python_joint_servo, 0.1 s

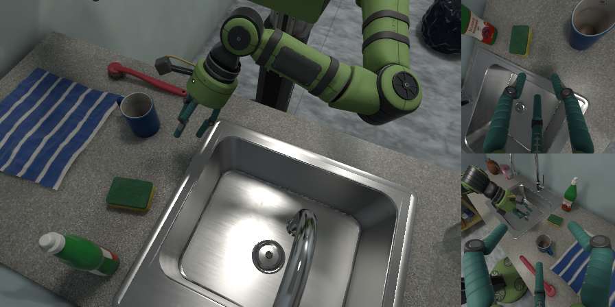R joints 42 68 -2 119 -70 75 -38, 446 -219 1246, 48 73 -50, 87 -31 39, 102. L joints 73 29 -67 113 -123 86 41, 518 15 1051, 47 -28 -84, -58 -82 -4, 48. Torso joints 772. Camera 767 259 1572, -41 -23 -89, -50 87 1
right.servo_j([0.736, 1.184, -0.042, 2.081, -1.220, 1.316, -0.670])
right.gripper.move(0.102)
left.servo_j([1.269, 0.506, -1.176, 1.980, -2.151, 1.494, 0.715])
left.gripper.move(0.048)
torso.move(0.772)

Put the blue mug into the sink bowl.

right.servo_j([0.737, 1.183, -0.043, 2.080, -1.219, 1.317, -0.671])
left.servo_j([1.280, 0.337, -1.216, 1.931, -2.202, 1.491, 0.785])
